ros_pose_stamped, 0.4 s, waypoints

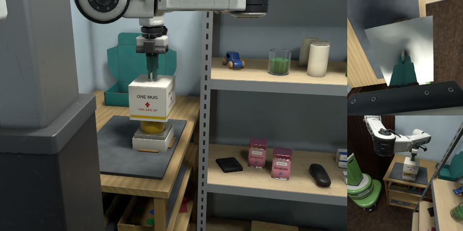R 682 -55 254, -1 0 -100, -9 -100 0, 3. Base. Camera -486 -237 552, 93 9 -35, 10 -100 0
pose: {position: {x: 0.6815, y: -0.0545, z: 0.2540}, orientation: {x: -0.999, y: 0.047, z: 0.003, w: 0.001}}
gripper: {position: 0.0029}
base: {forward: 0.0000, left: 0.0000, turn_left: 0.000}

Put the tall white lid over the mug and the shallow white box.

pose: {position: {x: 0.6819, y: -0.0547, z: 0.2021}, orientation: {x: -0.999, y: 0.047, z: 0.002, w: 0.001}}
gripper: {position: 0.0006}
base: {forward: -0.0001, left: 0.0000, turn_left: 0.000}
